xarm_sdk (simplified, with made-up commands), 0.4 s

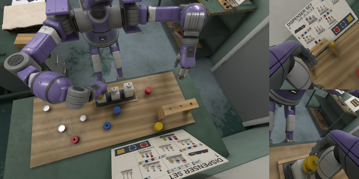R 468 -82 116, 0 0 -100, -71 71 0, 36, tips 14 20 125, 24 70 126, 7 71 127, -10 40 66. L 488 322 239, 0 0 -100, -98 18 0, 50, tips 15 -14 124, 23 -80 126, 7 -80 125, -10 -40 66. Base. Camera 767 -14 766, -39 17 -90, 26 96 7
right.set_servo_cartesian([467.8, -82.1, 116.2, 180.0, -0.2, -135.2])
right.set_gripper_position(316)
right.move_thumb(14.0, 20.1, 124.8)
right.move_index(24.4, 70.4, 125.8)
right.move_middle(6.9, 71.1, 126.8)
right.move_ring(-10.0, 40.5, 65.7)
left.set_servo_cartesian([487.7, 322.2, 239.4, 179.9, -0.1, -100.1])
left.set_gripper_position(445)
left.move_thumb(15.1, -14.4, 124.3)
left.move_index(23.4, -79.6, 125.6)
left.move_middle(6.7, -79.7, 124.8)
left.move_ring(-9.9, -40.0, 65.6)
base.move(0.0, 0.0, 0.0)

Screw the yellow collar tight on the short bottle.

right.set_servo_cartesian([467.9, -83.6, 114.6, 180.2, -0.3, -178.1])
right.set_gripper_position(168)
right.move_thumb(18.0, 49.9, 115.5)
right.move_index(22.3, 58.6, 122.6)
right.move_middle(5.7, 57.6, 120.6)
right.move_ring(-10.0, 40.5, 62.7)
left.set_servo_cartesian([487.8, 321.6, 239.3, 179.9, -0.1, -100.1])
left.set_gripper_position(446)
left.move_thumb(15.1, -13.7, 124.3)
left.move_index(23.5, -80.0, 125.4)
left.move_middle(6.7, -79.9, 124.8)
left.move_ring(-9.9, -40.2, 65.5)
base.move(0.0, 0.1, 0.0)
